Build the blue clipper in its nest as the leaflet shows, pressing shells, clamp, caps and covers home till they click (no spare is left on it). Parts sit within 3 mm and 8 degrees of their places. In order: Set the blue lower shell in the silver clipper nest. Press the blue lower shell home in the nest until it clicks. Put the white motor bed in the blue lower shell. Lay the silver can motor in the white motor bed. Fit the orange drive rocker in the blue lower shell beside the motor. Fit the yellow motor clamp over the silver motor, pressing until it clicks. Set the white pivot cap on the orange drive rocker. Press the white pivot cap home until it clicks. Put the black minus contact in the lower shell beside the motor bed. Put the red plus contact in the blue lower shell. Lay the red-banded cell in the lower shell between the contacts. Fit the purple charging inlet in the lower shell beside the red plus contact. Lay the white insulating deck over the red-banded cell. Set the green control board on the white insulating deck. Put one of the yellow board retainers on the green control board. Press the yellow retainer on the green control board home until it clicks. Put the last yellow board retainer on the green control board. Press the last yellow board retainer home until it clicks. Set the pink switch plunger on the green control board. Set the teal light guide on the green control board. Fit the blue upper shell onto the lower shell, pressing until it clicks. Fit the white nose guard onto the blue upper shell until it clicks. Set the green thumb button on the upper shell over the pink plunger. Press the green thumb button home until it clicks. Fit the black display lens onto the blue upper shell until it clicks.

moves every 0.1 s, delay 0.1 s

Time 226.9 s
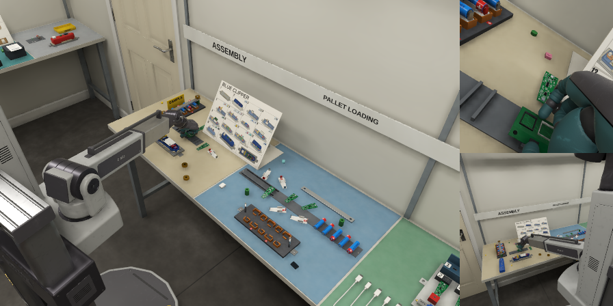C540 R446808654488598513574500567013t517524605i517571606m506533577r492529571l483530562e424753604

R493475491501495500500
R483473482501492500500
R470477470501494500500
R460484461502498500500
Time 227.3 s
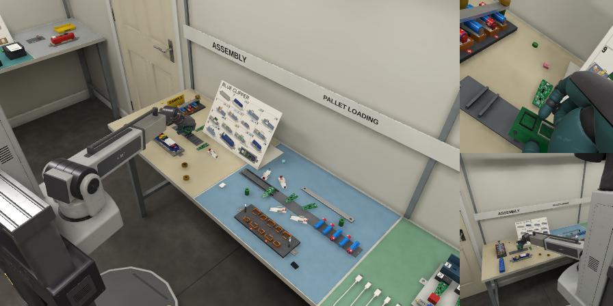C540 R439798647488598513569499573013t517524605i517571606m507533575r492529569l483531561e419744595

R458495460502503500500
R463504466501506500500
R475509477500505500500
R487510487500503500500
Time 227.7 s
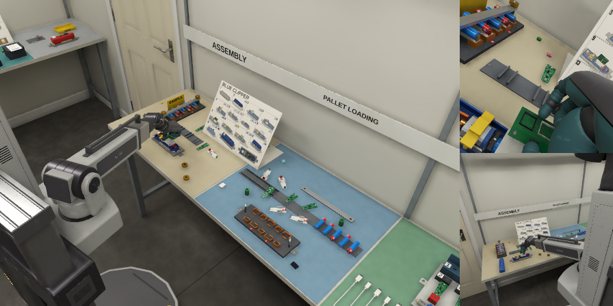C540 R424798632489598516573496568013t517524605i517571606m507533575r492529569l483531561e403744580

R496507495
hold
hold
R501501500
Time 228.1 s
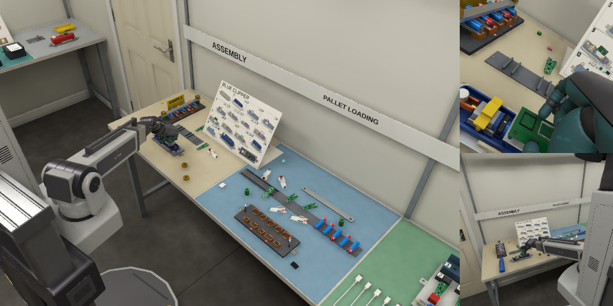C540 R423800631490598516574496568013t517524605i517571606m507533575r492529569l483531561e402746579

R501503500501500501500
R501504501502501503500
R501504500
R501503500
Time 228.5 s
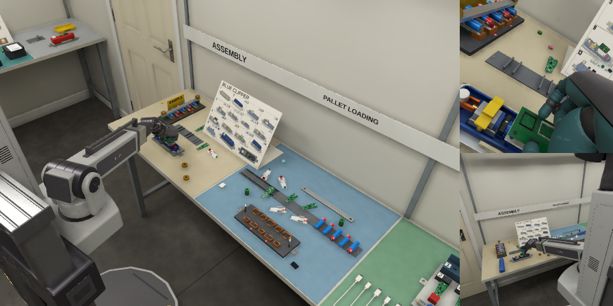C540 R422801631487597518574497567013t517524605i517571606m507533575r492529569l483531561e403747578

R501503500
R501503500
hold
R501501500
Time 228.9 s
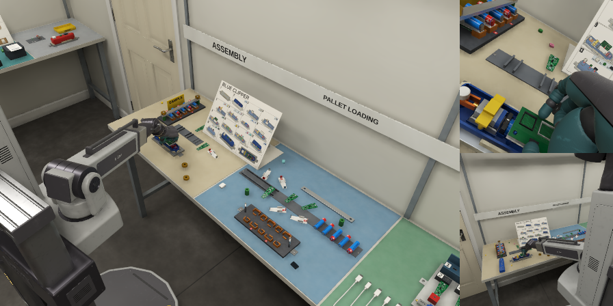C540 R422802631487598518574497567013t517524605i517571606m507533575r492529569l483531561e403748578

hold
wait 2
R501502500
R501503500
R501503500
